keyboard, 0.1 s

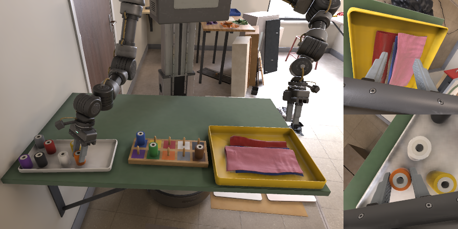R -345 622 640, -25 93 -28, -74 0 67, 35. L 493 526 759, -8 90 -44, -4 -44 -90, 50. Base. Camera 664, 1 55 83, 100 -1 0

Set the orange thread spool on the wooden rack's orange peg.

R> r9 x3
